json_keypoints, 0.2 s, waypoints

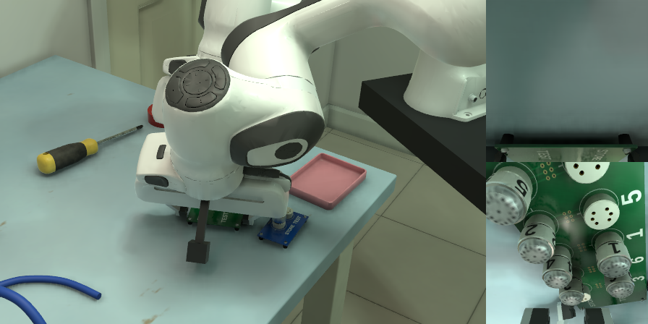R 659 -136 55, 24 18 -95, -60 80 0, 22. L 678 -67 16, -23 -36 -90, 84 -54 0, 80. Camera 980 660 595, -36 -77 -53, -92 40 4
{"right": {"points": [630.0, -158.0, 169.4, 671.9, -152.9, 55.1, 646.4, -119.0, 55.1]}, "left": {"points": [705.9, -22.9, 124.1, 720.0, -93.4, 15.8, 635.7, -39.7, 16.1]}}

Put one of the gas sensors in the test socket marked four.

{"right": {"points": [628.7, -179.1, 167.1, 669.7, -159.9, 53.9, 635.9, -134.3, 54.0]}, "left": {"points": [696.5, -36.9, 124.0, 710.5, -107.4, 15.7, 626.1, -53.8, 16.0]}}
